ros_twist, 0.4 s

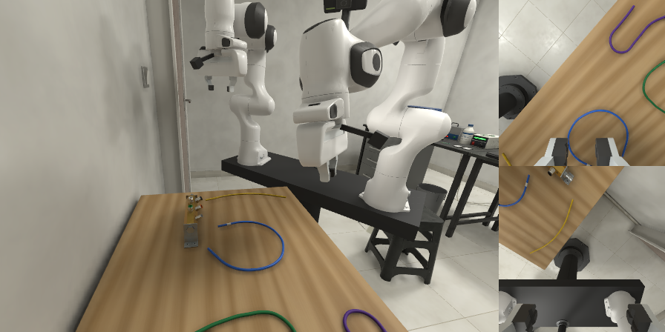R 512 -130 372, 0 0 -100, 0 -100 0, 80. L 613 302 220, 3 22 -97, 100 7 5, 24. Camera 1062 452 393, -73 -59 -35, -64 77 4

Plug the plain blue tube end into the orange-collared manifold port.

right_twist: {linear: {x: 0.000, y: 0.000, z: 0.000}, angular: {x: 0.00, y: 0.00, z: 0.00}}
right_gripper: {position: 0.080}
left_twist: {linear: {x: 0.065, y: -0.038, z: -0.090}, angular: {x: 0.19, y: -0.02, z: -1.26}}
left_gripper: {position: 0.024}
